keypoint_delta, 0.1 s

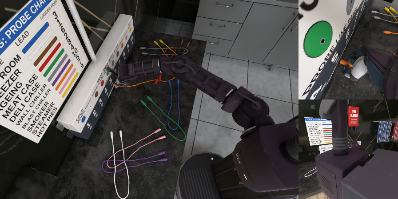R -207 853 576, -52 82 -26, 27 44 86, 1, tips 15 29 90, 17 48 92, 5 37 53, -8 36 47, -18 35 43. Base. Camera 903, -3 87 50, 100 3 0

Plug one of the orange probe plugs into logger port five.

R501502496488495514486491506t503516491i502485489m500500500r500500500l500500500 B500500500
